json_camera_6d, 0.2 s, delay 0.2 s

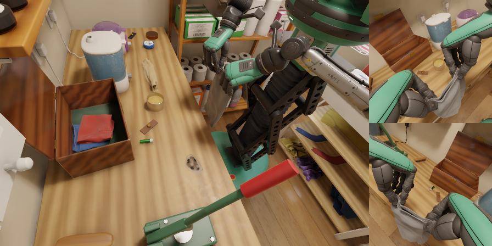R 122 -196 677, 10 78 61, -84 40 -37, 0, tips 16 41 125, 21 52 126, 4 49 125, -13 47 121, -28 49 110. L 152 -129 626, -4 36 93, 100 5 3, 0, tips 14 -38 126, 20 -51 126, 5 -50 126, -12 -47 122, -27 -49 110. Base. Camera 614, 10 -62 -78
{"right": {"position": [0.122, -0.196, 0.677], "rotation": [0.537, 0.474, -0.698, -0.837, 0.402, -0.372], "gripper": 0.000, "thumb": [0.016, 0.041, 0.125], "index": [0.021, 0.052, 0.126], "middle": [0.004, 0.049, 0.125], "ring": [-0.013, 0.047, 0.121], "little": [-0.028, 0.049, 0.110]}, "left": {"position": [0.152, -0.129, 0.626], "rotation": [0.038, -0.931, 0.362, 0.998, 0.051, 0.027], "gripper": 0.000, "thumb": [0.014, -0.038, 0.126], "index": [0.020, -0.051, 0.126], "middle": [0.005, -0.050, 0.126], "ring": [-0.012, -0.047, 0.122], "little": [-0.027, -0.049, 0.110]}, "base": [0.000, 0.000, 0.000]}

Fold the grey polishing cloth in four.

{"right": {"position": [0.119, -0.169, 0.713], "rotation": [0.531, 0.478, -0.700, -0.840, 0.403, -0.362], "gripper": 0.000, "thumb": [0.019, 0.071, 0.110], "index": [0.019, 0.033, 0.117], "middle": [0.005, 0.042, 0.121], "ring": [-0.013, 0.048, 0.122], "little": [-0.028, 0.049, 0.110]}, "left": {"position": [0.150, -0.100, 0.660], "rotation": [0.037, -0.931, 0.363, 0.999, 0.049, 0.023], "gripper": 0.000, "thumb": [0.018, -0.071, 0.111], "index": [0.019, -0.032, 0.118], "middle": [0.005, -0.043, 0.122], "ring": [-0.012, -0.047, 0.122], "little": [-0.027, -0.049, 0.109]}, "base": [0.000, 0.000, 0.000]}
